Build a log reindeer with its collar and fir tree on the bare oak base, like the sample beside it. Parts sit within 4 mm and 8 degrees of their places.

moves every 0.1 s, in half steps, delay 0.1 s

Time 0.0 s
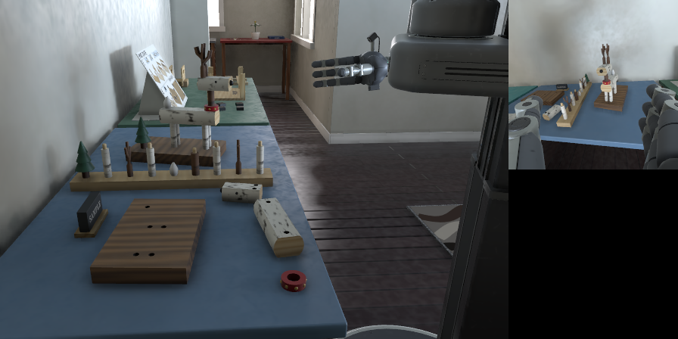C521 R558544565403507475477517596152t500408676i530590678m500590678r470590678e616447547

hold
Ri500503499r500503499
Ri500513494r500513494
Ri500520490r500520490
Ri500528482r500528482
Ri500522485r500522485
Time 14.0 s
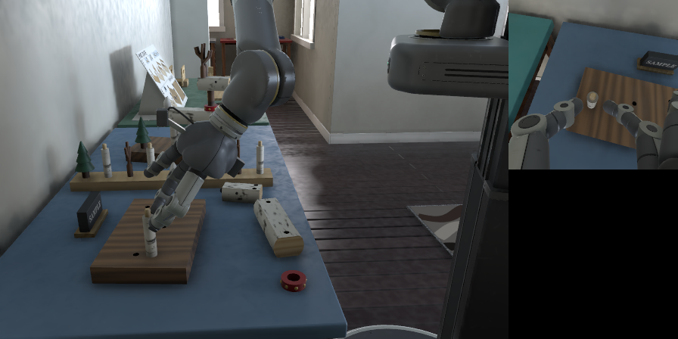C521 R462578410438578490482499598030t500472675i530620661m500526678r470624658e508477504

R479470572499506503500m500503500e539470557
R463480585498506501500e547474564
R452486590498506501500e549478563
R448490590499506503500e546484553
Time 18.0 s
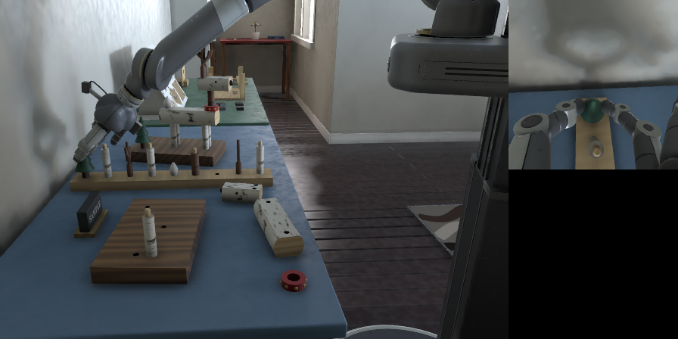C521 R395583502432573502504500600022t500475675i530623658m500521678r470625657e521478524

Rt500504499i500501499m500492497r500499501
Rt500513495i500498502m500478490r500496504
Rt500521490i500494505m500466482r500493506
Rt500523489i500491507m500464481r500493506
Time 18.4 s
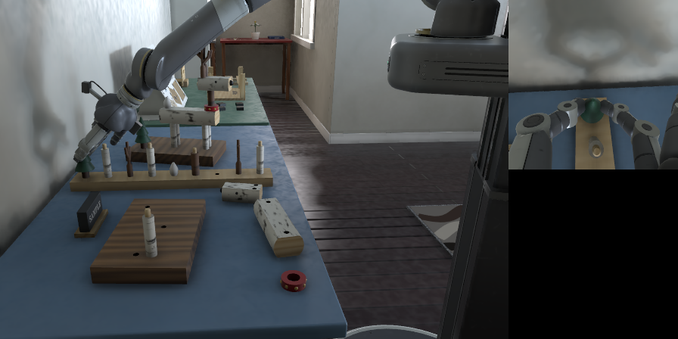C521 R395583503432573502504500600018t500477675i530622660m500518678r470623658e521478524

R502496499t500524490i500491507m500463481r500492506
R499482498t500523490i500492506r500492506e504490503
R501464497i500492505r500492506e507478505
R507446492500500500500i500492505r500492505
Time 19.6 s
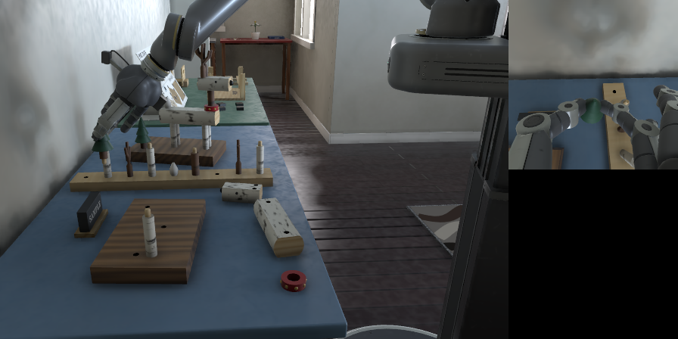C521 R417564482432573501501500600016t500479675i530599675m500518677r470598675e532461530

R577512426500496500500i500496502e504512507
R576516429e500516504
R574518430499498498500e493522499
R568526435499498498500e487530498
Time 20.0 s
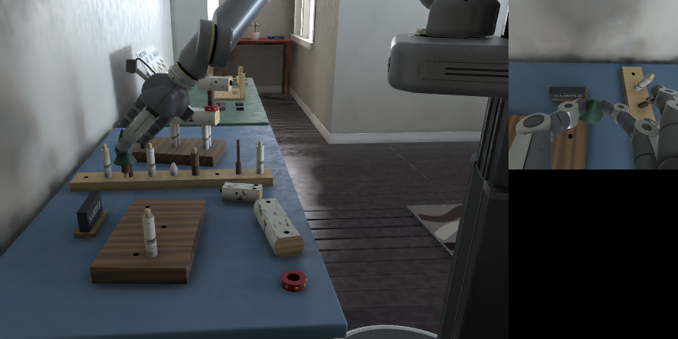C521 R434567466432573499499500600016t500479675i530596676m500518677r470594676e533464533

R557536445500496500500e484538495
R538542464e487542496
R517538484e489536497
R504524495e495522498
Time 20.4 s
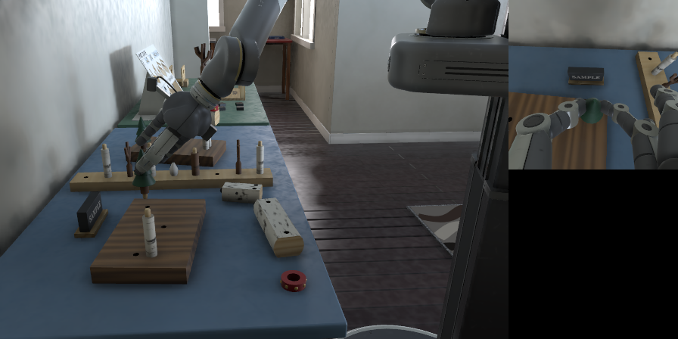C521 R445575456432573498497500600016t500479675i530595676m500518677r470594676e531472532

Re501510502
hold
R500498500
hold
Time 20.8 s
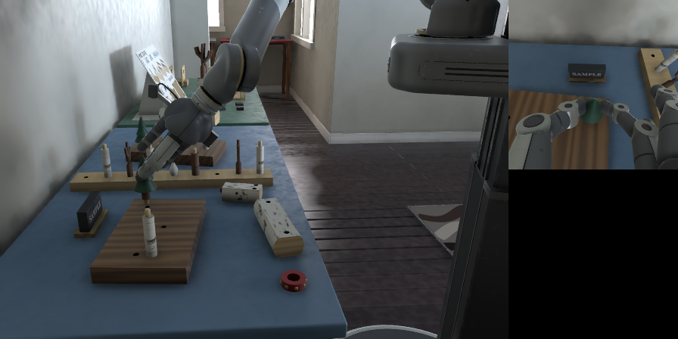C521 R445577455432573498497500600016t500479675i530595676m500518677r470594676e530475532

R500504500504500500500
R500508500509500500500
R500510500
R500512500
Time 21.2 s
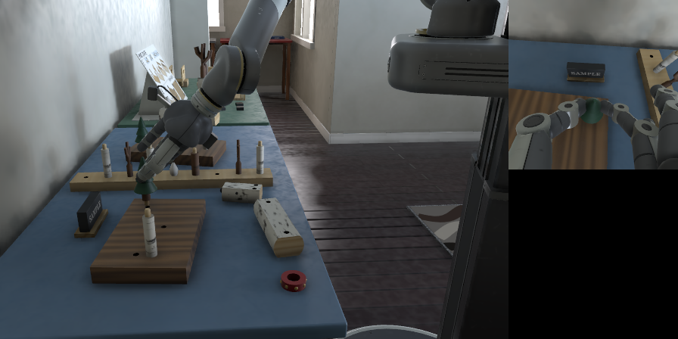C521 R445578455432573501497496600016t500479675i530595676m500518677r470594676e529475531

R500512500
R502510499
R502510499
R500510500
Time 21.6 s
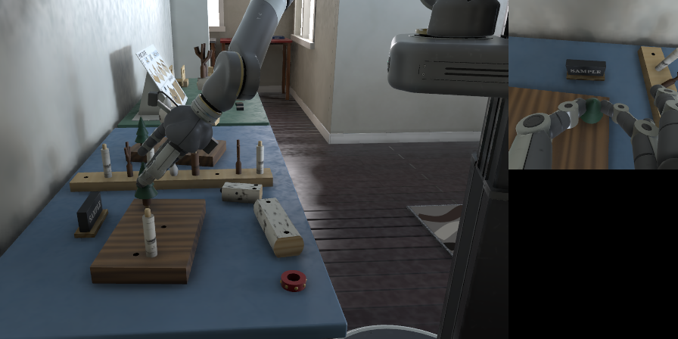C521 R445580455432573501497496600016t500479675i530595676m500518677r470594676e528477530

R500508500
hold
hold
R501500502
hold
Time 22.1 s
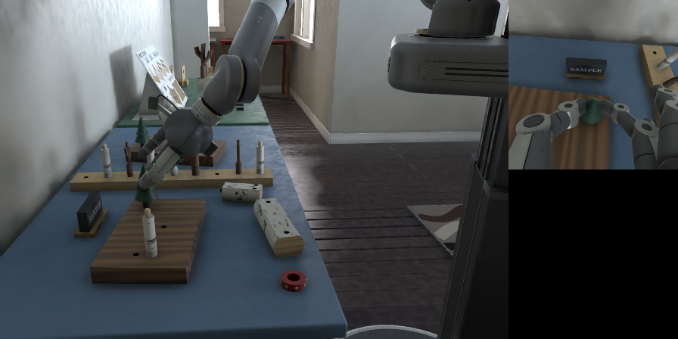C521 R445582455432573501497496600016t500479675i530595676m500518677r470594676e527478530

hold
R500500500t500518493m500469486
Rt500507498m500488496
Rt500499500m500501500
Rt500498500m500502500
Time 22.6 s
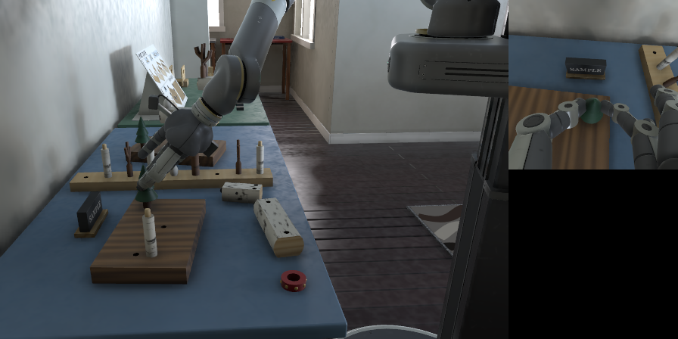C521 R445582455432573501497496600017t500478675i530595676m500519678r470594676e528478530

Rt500497500m500502500
Rt500496500m500503500
Rt500492500i500513493m500508499r500513494
Ri500517491m500507500r500520489
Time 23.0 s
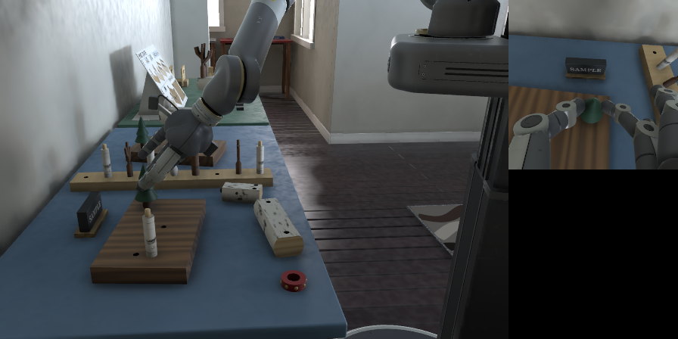C521 R445582455432573501497496600025t500474675i530595676m500522678r470594676e528478530

Rt500496501i500517490r500517490
Ri500515490r500516489
R500498500i500510492r500511492
R511488499i500510491r500509494
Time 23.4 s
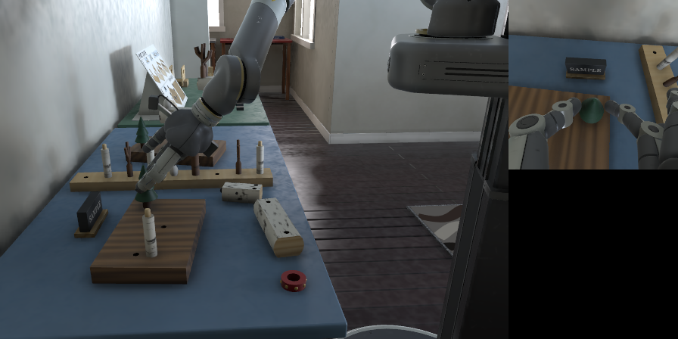C521 R445582455432573501497496600036t500469676i530616664m500528678r470616664e528478530

R522476502i500507494r500506495
R527470513r500504497
R525470526500502500500
R513478552499504498500r500504496e539472527
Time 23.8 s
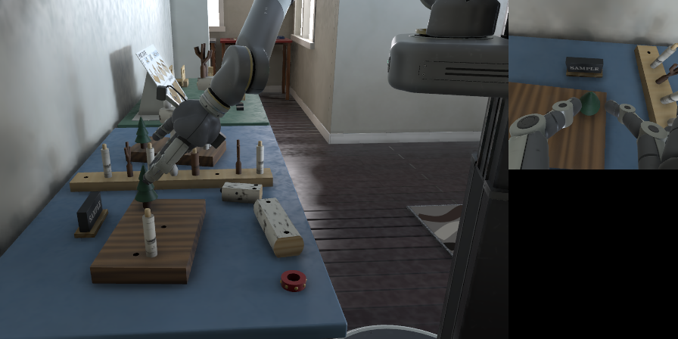C521 R450577457432573501497496600036t500469676i530625657m500528678r470622659e530474532

R501488576499506498500t500502500m500498500r500502498e550476535
R492494592497508499500t500504499i500499501m500495499r500500499e555480537
R486500595496508497500t500502500i500500499m500498500r500502498e552480531
R484502594496508497500t500504499i500499501m500495499r500502498e547482525
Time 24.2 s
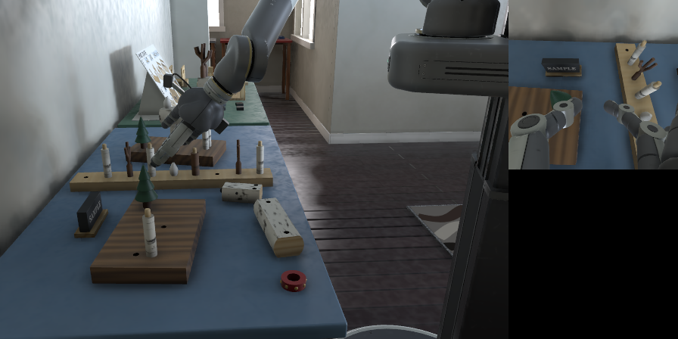C521 R450574475433574504502497600031t500471676i530624657m500526678r470621660e540468539

R486502593497508499500t500500501i500501499m500501500e542484521
R486502593499506498500r500505496e539480518
R487502588499506498500t500499500e532486513
R489502569499506498500e523492510
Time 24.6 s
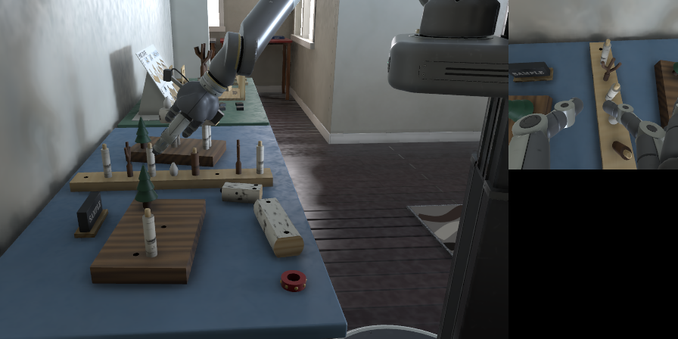C521 R447575495434575506508499600030t500472676i530623658m500526678r470623659e550464544

R493502547499504498500r500501499e514492506
R496500522i500503497e505494502
R497500508e503496501
hold
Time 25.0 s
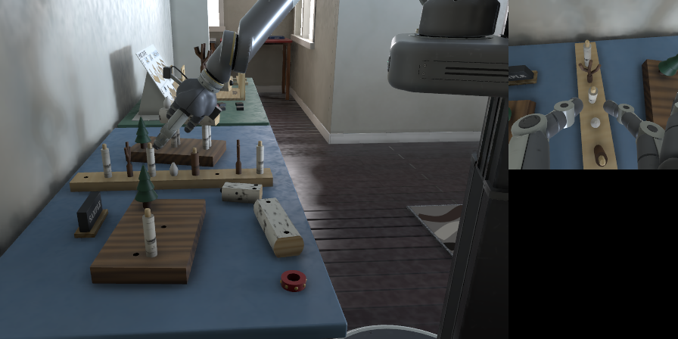C521 R445575504435576507510500600031t500472676i530623659m500526678r470625657e554463545

hold
R491512500
R480524501
R471534501
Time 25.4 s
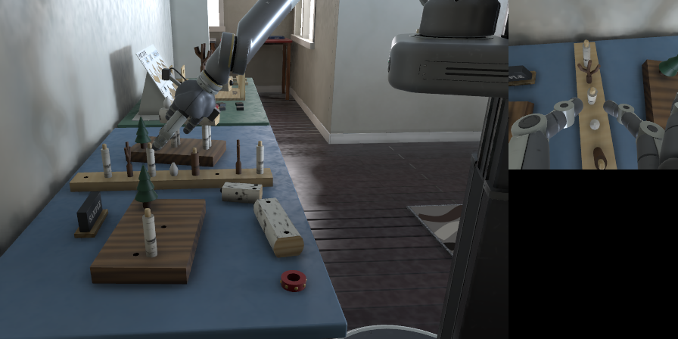C521 R444577504435576507510500599031t500472676i530623659m500526678r470625657e553463545

R470536502
R476530501
R483520502
R492508502
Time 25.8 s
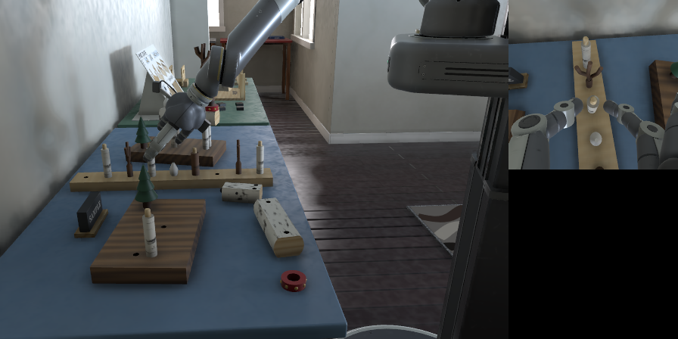C521 R438584505435576507510500600031t500472676i530623659m500526678r470625657e547470544

R497502499
hold
Rt500504500i500502498m500496500
hold
Rt500504500
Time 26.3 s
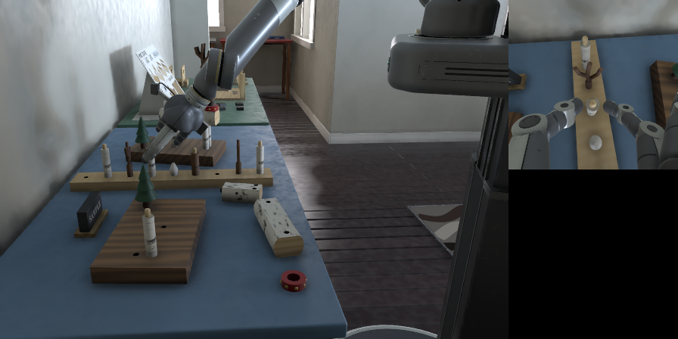C521 R437585505435576507510500599028t500473676i530622659m500525678r470625657e546471543

Rt500504500m500496500
Rt500504500m500496500
Rt500504500m500496500
Rt500504500m500496500
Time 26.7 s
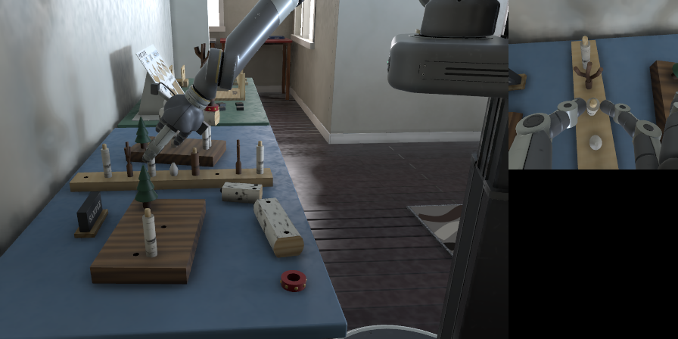C521 R437585505435576507510500599019t500478676i530622660m500520678r470625657e546471543

Rt500504500m500496500
Rt500503499m500494498r500499501
Rt500512495i500499500m500480491r500495504
Rt500521490i500496503m500468483r500493506
Rt500523489i500493505m500465481r500493506
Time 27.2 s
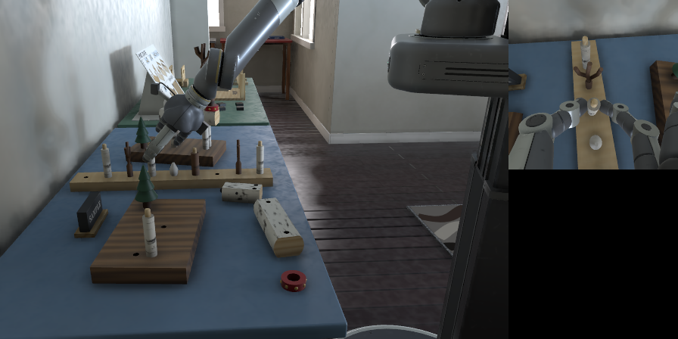C521 R437585505435576507510500599014t500480675i530621661m500518677r470624658e546471543

R500490500t500523489i500494504m500465481r500492506
R502472499i500496503r500492506
R501448497r500492506
R502426495i500501499r500492505e513432491
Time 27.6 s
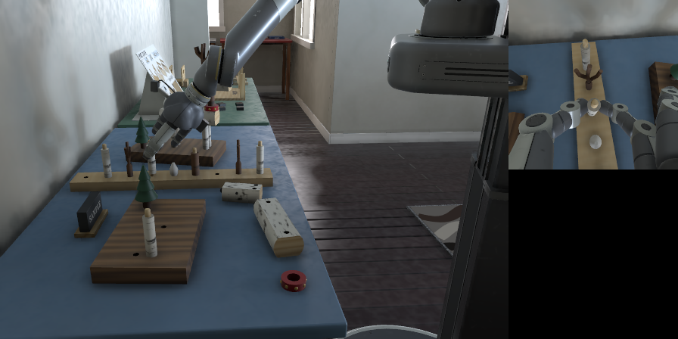C521 R437582505435576507510500599012t500481675i530607671m500517677r470614665e547468543

R502412487r500492505
R503406476r500493504
R505412461r500493504e506418468
R505424450500498500500
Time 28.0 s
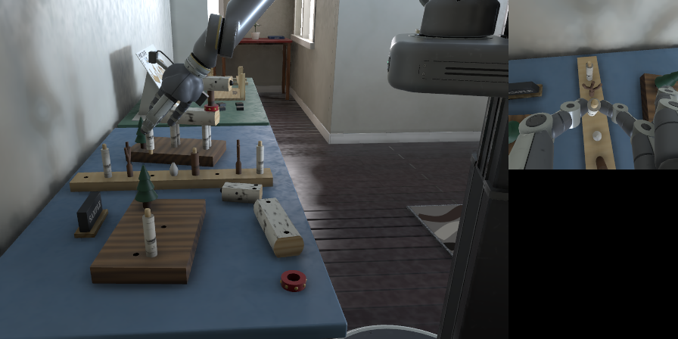C521 R438564502435576507510500599012t500482675i530604673m500517677r470605671e549451539

R509440439i500504497r500495503
R509456427500498500500
R511472413e478478471
R514486405500496500500e467492472
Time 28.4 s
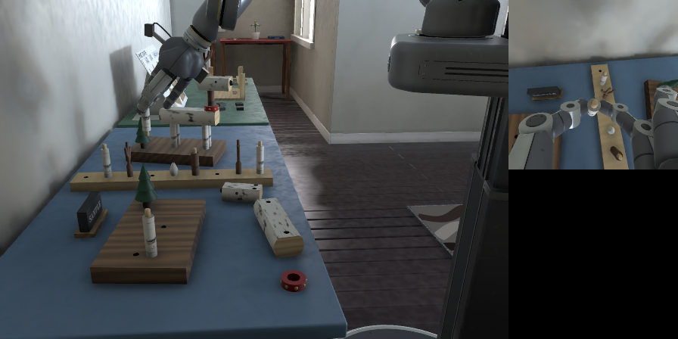C521 R440550489435575506509500600012t500482675i530602674m500517677r470599675e548438531

R513498400e457500469
R514508398500498500500e447510464
R514518393499496498500e442518463
R513524396500496500500e438524458
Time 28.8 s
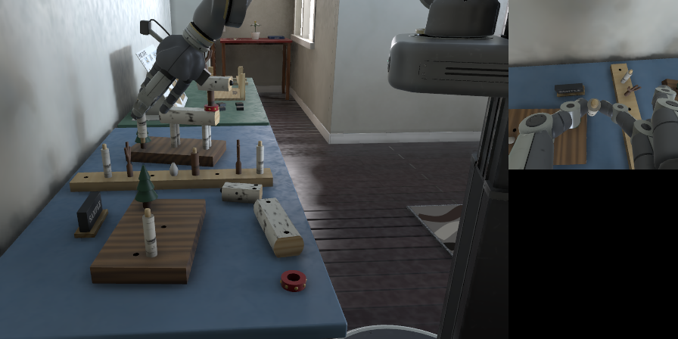C521 R443549466434575505507500600012t500482675i530601674m500517677r470599675e539438524

R516528397500496500500e434528451
R515528395e435528444
R516530397500498500500e435534439
R515534400500496500500e438540438
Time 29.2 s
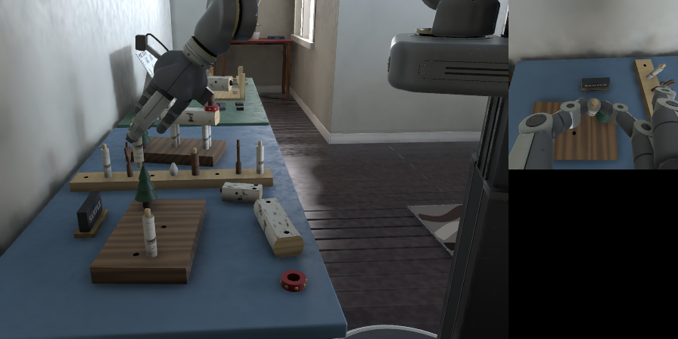C521 R446554443435576503504500600012t500482675i530601674m500517677r470599675e524444513

R513538400e441538429
R514544402498498501500e443546426
R515552411500496500500e450554434
R511558426
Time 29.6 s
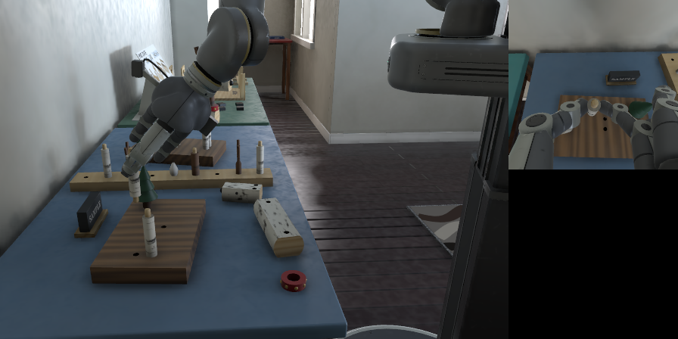C521 R449563420434575502503500600012t500482675i530601674m500517677r470599675e511453498

R507558449
R504552473
R504536491
R502514499e497518504
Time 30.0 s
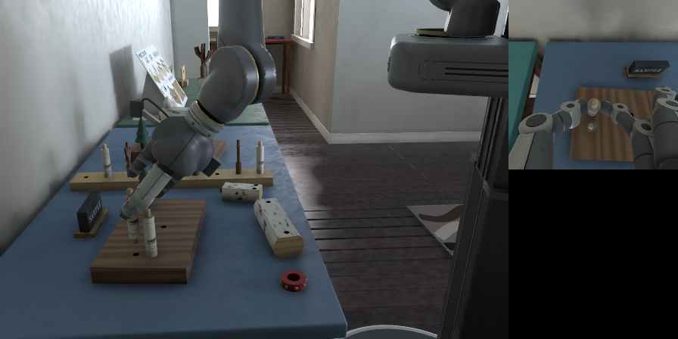C521 R451576408435576501501499600012t500482675i530601674m500517677r470598675e503464486

hold
hold
hold
hold
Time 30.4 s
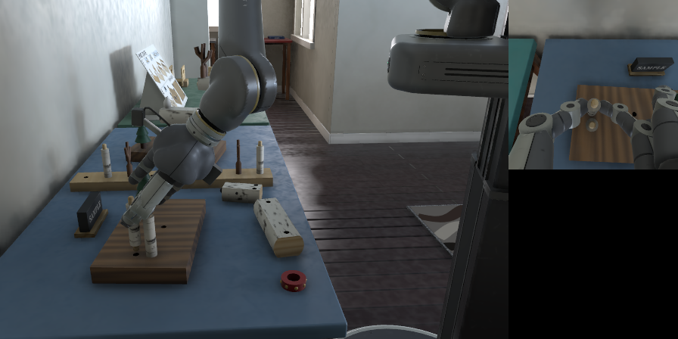C521 R451578408434576501501500600012t500482675i530601674m500517677r470598675e503467487

R500500500
R499504498
R499508498503500501500
R497510499
R498512501502500499500
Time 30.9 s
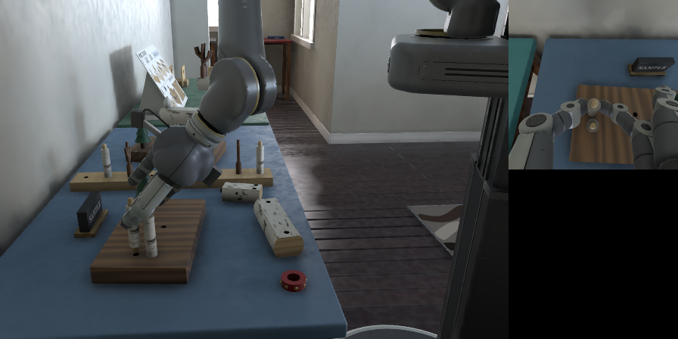C521 R451579408434575501501499600012t500482675i530601674m500517677r470598675e502467486

R500512500
R502510499
R502510499
R500512500
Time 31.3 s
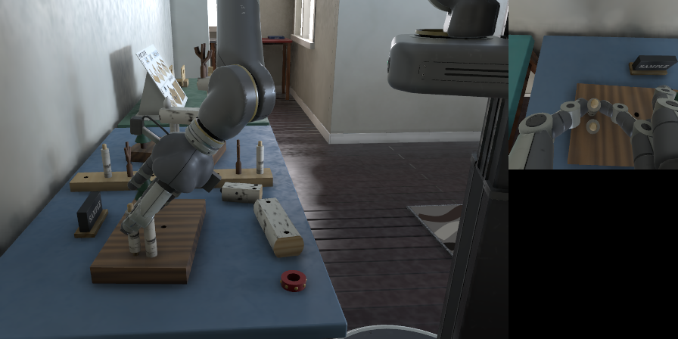C521 R451581408435576502501498600012t500482675i530601674m500517677r470598675e502469485

R500510500
hold
hold
Rt500521491i500506497m500466483
